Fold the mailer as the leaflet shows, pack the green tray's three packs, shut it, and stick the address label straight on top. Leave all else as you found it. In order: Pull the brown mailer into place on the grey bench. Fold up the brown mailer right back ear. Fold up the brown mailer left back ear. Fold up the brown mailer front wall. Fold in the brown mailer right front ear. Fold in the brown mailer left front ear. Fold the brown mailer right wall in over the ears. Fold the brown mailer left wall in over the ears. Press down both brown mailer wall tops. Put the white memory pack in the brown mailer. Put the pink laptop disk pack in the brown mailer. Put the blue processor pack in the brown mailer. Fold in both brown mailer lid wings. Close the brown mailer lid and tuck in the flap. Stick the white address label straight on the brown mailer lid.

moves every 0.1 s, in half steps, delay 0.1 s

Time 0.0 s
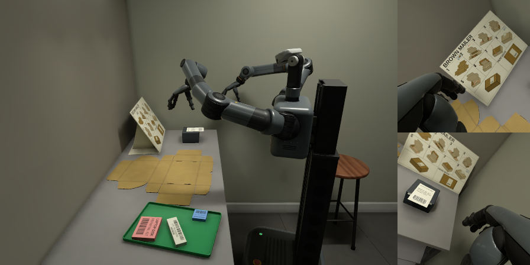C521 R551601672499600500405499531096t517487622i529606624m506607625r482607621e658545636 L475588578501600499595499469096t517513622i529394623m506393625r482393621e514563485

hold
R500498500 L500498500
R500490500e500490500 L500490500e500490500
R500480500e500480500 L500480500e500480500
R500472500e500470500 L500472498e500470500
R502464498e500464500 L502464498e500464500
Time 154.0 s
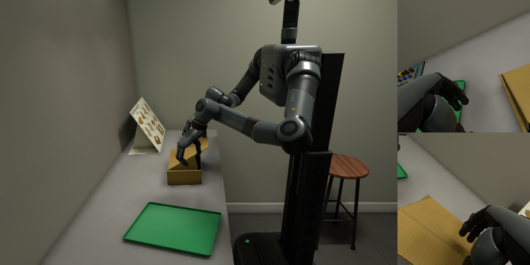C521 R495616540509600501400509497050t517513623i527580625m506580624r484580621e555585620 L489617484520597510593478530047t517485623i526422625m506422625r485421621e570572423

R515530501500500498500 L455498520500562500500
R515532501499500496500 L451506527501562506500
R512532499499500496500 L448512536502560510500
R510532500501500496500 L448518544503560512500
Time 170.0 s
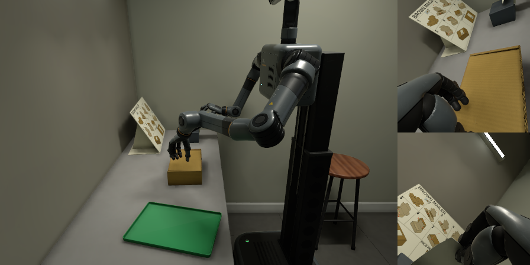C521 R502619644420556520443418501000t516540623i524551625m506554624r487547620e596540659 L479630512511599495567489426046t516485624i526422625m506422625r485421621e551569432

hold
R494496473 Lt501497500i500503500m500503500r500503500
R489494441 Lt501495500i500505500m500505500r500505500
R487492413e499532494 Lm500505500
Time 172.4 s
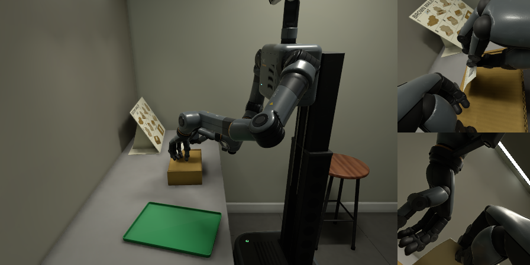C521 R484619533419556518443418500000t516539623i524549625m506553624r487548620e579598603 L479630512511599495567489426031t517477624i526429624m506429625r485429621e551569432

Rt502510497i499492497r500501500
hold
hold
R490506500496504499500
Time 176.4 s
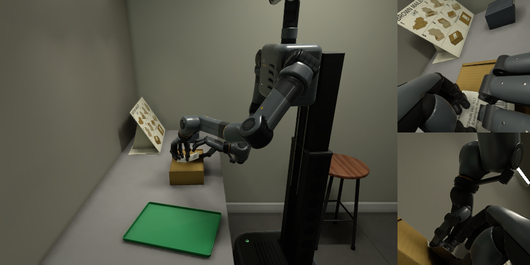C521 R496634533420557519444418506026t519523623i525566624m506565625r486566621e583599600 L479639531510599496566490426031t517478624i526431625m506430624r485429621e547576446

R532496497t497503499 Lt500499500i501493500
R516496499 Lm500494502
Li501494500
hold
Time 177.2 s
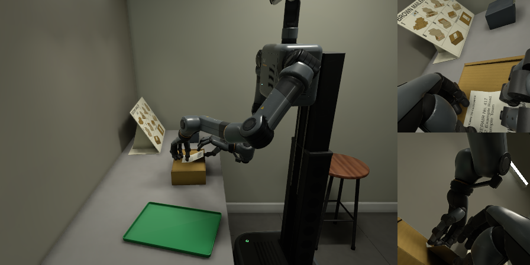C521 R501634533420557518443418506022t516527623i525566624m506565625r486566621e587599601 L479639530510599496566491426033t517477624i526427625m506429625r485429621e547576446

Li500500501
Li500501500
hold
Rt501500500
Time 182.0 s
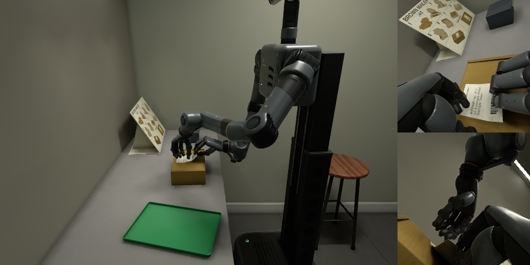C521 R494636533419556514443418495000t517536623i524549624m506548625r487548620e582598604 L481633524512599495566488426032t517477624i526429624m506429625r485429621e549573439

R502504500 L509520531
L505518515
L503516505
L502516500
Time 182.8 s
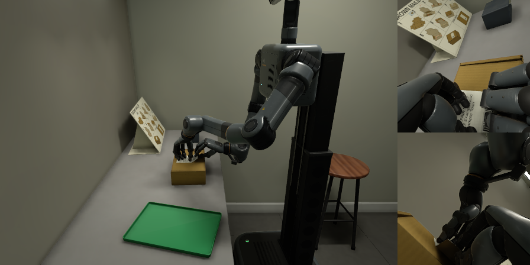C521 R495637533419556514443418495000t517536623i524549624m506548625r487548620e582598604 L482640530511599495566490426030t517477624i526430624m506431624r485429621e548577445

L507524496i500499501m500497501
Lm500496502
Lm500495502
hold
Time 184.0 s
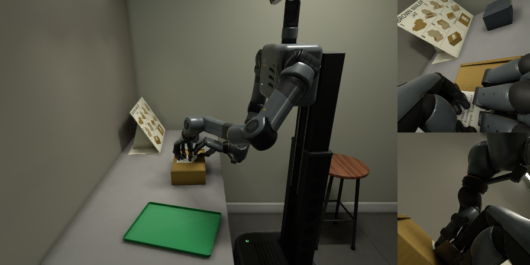C521 R494636532419556514443418495003t516531624i524551624m506550624r487550620e581598604 L482640530509600497567492426030t517477624i526431625m506430624r485429621e549577444

R510496500t501491500i501513501m500512500r499511500
R520498500t500493499m500512500 Lm500492503
R525498501t500497499r499506500 Li501493501
R524498499i500502500
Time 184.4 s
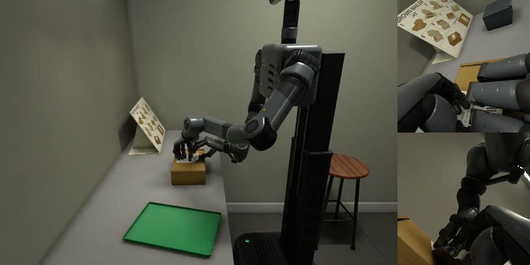C521 R495635533418556514443418495027t518520624i525564625m506563624r486561620e582598604 L482640530509600497567492426029t517477624i525432625m506431624r485429621e549577444

Rt498501499 Lm500491503
Rt498502499 Li501491501m500490504
Rt497503499 Li501491501m500489504
Rt499504501 Li501491501
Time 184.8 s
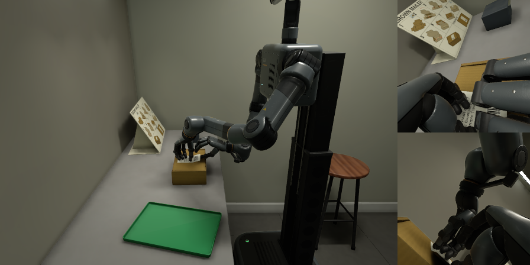C521 R498634532418556514443418495028t517521623i525565625m506565625r486565621e584598605 L483640531509600497566491426030t517477624i526430624m506430624r485429621e549577444

Rt500505501
Rt501506501
R493504504
R493504504 Lm500490504
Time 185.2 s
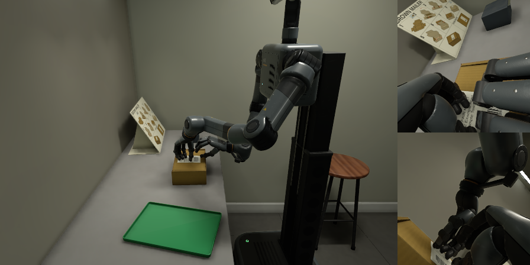C521 R498635532418556514443418495022t517526624i525565625m506565625r486565621e584598605 L483640530509600496566491426031t517477624i526429624m506430624r485429621e549577444

R492504502
hold
hold
R500500500 L501522494
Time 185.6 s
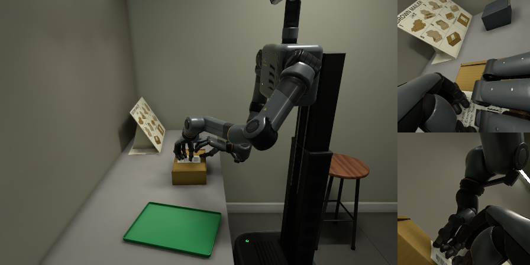C521 R498635533418556514443418495021t517528624i525565625m506565625r486565621e584598605 L483640530509600496566491426031t517477624i526429624m506430624r485429621e549577444

R520498498t500494500i501506500m500506500r499506500 L501504494497500495500i501493502
R538494504t500489500i501512500m500512500r499511500 L500486498m500490504
R536484535t500484500i502516500m500515500r499515500 L496484519i500499501
R526472570t500482500i502518500m500516500r499517500 L492492539i500505499m500498501
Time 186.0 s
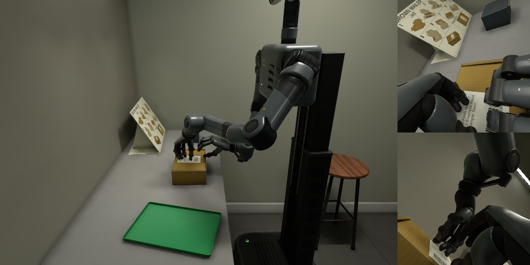C521 R503634533419557514442418495035t517521624i526573625m506573625r485573621e586598606 L483638530511599495566490426039t517477624i526422626m506421628r485429621e549577444

R516464593t500484500i501515500m500516500r499515500e519464588 L495504532i499507499m500507498
R507458599i501510500m500511500r499511500 L497512515m500509497
R498452595 L500518500i500503499m500507497
R490450586 L499516496
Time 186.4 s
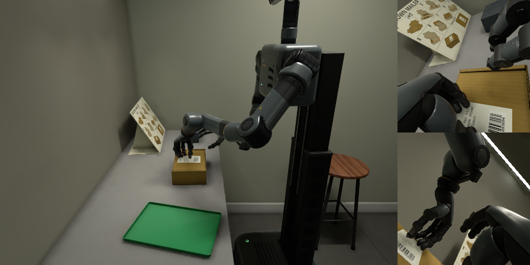C521 R506625553419557514442418495070t517504624i528590625m506591625r484590621e591591624 L482639536511599495566489426032t517477624i526429625m506428626r485429621e546577449

R487456572 L501500494
R488464558 L508486490
R492480530 L536484476
R498494509 L563494462
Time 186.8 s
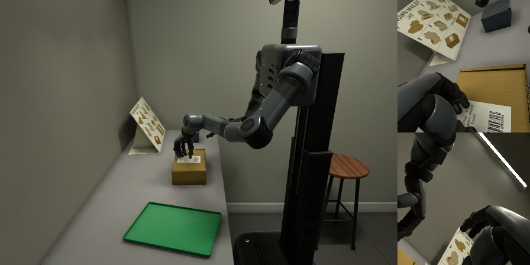C521 R503617568419556514442418495072t517502624i528591625m506591625r483591621e594581638 L483637535511599495566489426031t517477624i526430624m506429625r485429621e547577448

L550506468e532498460
L522514487
L500516500
L497516503
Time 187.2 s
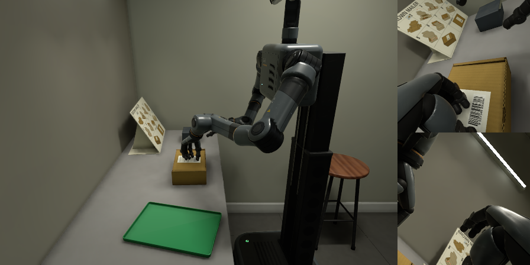C521 R504616567418556514443418495072t517502624i528591625m506591625r483591621e594580639 L492639529511599495566489426031t517477624i526430624m506429625r485429621e553577440

L498498502
L506482501
L532482516
L556492531
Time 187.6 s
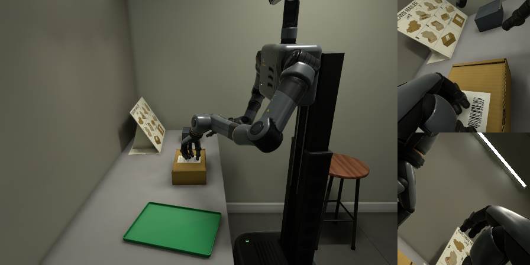C521 R503616568418556514443418495072t517502624i528591625m506591625r483591621e594580638 L492637530511599495566489426031t517477624i526430624m506429625r485429621e553577440

L545508527
L517514513
L500518502
L498516498
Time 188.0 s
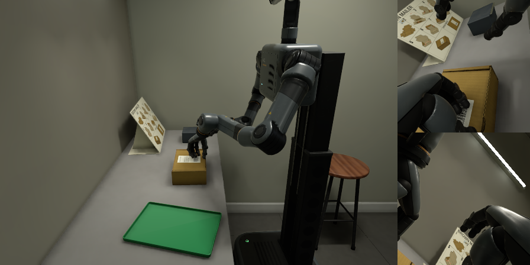C521 R504616568418556514443418495072t517502624i528591625m506591625r483591621e594580638 L500639534511599495566489426031t517477624i526430624m506429625r485429621e556580441

L500496498
L500482492
L499482469
L501492447
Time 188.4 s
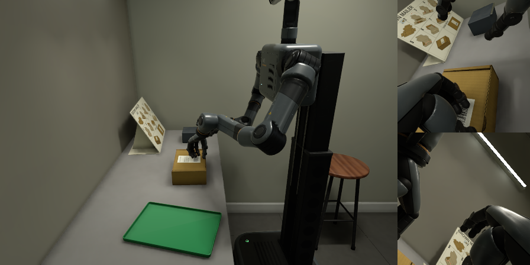C521 R503616568418556514443418495072t517502624i528591625m506591625r483591621e594580638 L500637533511599495566489426031t517477624i526430624m506429625r485429621e556580441

L501506457
L500514484
L500518498
L500518502
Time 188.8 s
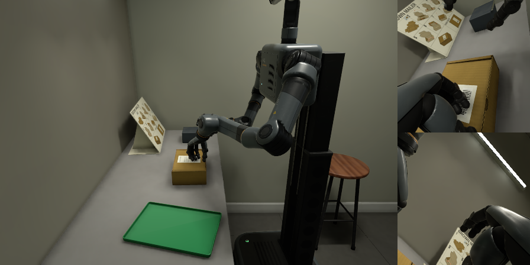C521 R504616567418556514443418495072t517502624i528591625m506591625r483591621e594580638 L500639526511599495566489426031t517477624i526430624m506429625r485429621e559578436

hold
L502508500
hold
Li500498501m500497501
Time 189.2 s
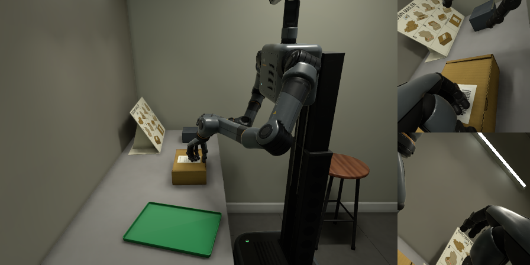C521 R504616568418556514443418495072t517502624i528591625m506591625r483591621e594580638 L499640527510599496566490426030t517477624i526431624m506431624r485429621e559578436

hold
Lm500497502
R500500500 Lm500497502
R504498501 Li500497501m500496502
hold
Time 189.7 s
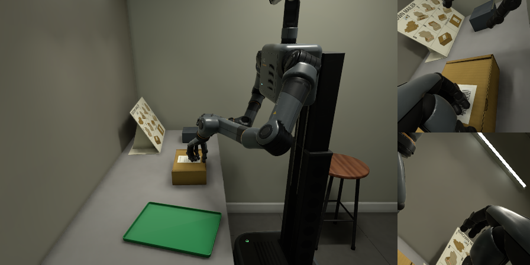C521 R504616568418556514443418495072t517502624i528591625m506591625r483591621e594580638 L499640527510599496566490426030t517477624i526431625m506431624r485429621e559578436

hold
R498500500 Li500496500m500496502
Lm500495502
L502508500t500501500i500495500m500494502r500499500
L502490500t500507500i501490500m500487501r499494500
L502464498t500512500i502483500m500480501r499488500
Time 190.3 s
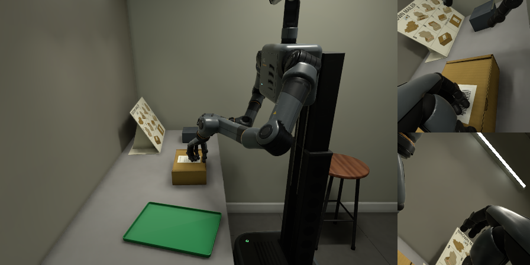C521 R504616568418556514443418495072t517502624i528591625m506591625r483591621e594579639 L499640526510599496566490426031t517477624i526429625m506430624r485429621e559578436

L500438490t500516500i502484500m500479499r499487500
L502422473t500515500i501488500m500488499r499485500
L506428452m500496499
L505440431i500498500
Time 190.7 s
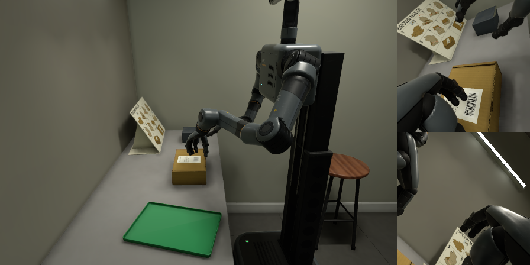C521 R504616568418556514443418495072t517502624i528591625m506591625r483591621e594579639 L500629524511599495566489426067t517492624i527411625m506408625r484414621e559574432

L506454415m500501500
L506466413t500501500e535436437
L505476421e534440448
L505482438
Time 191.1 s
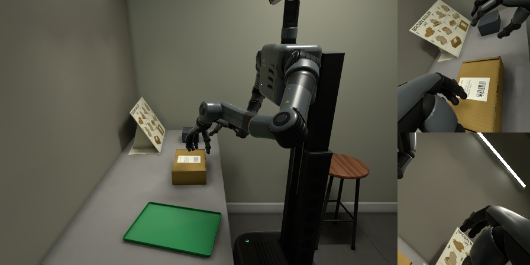C521 R504616568418556514443418495072t517502624i528591625m506591625r483591621e594579639 L501618507511599495566489426073t517498624i528409625m506408624r483409621e565563419

L504490462
hold
hold
hold
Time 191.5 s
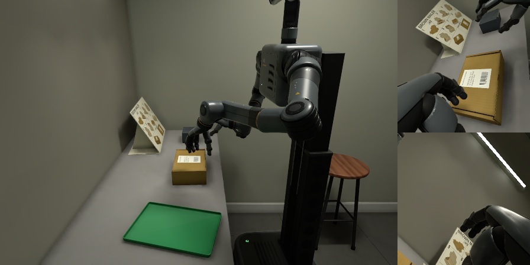C521 R504616568418556514443418495072t517502624i528591625m506591625r483591621e594580639 L502615498511599495566489426073t517498624i528409625m506408624r483409621e569556413

hold
hold
hold
hold
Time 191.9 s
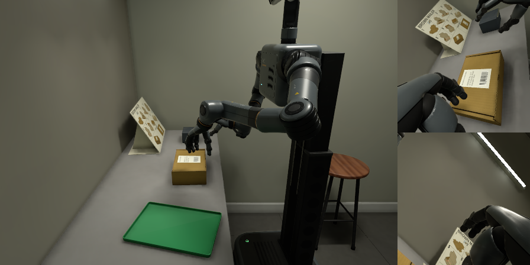C521 R504616568418556514443418495072t517502624i528591625m506591625r483591621e594580639 L501616498511599495566489426073t517498624i528409625m506408624r483409621e569556414

hold
hold
hold
hold
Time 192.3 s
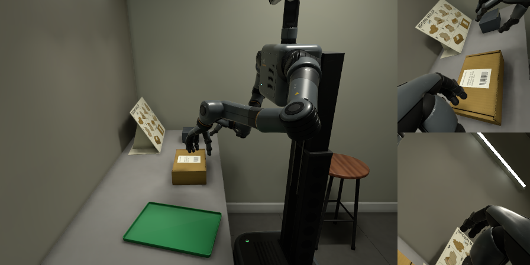C521 R504616568418556514443418495072t517502624i528591625m506591625r483591621e594580639 L501616498511599495566489426073t517498624i528409625m506408624r483409621e569556414

hold
hold
hold
hold
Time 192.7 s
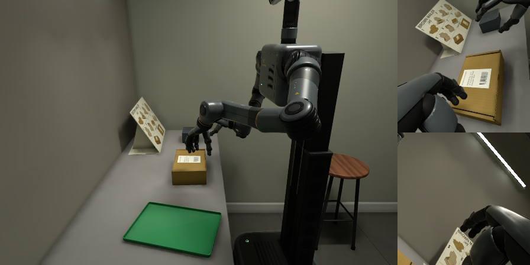C521 R504616568418556514443418495072t517502624i528591625m506591625r483591621e594580639 L501616498511599495566489426073t517498624i528409625m506408624r483409621e569556414

done
